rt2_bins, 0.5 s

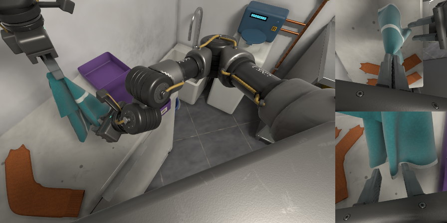R 426 98 1027, 49 62 -61, 78 -62 0, 36. L 490 133 1202, -2 7 -100, -97 -25 0, 2. Base. Camera 116 -22 1491, 51 -18 -84, -34 -94 0

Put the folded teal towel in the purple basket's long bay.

0 135 136 119 128 128 127 172 128 128 128 128 128 128 255 128 128 128
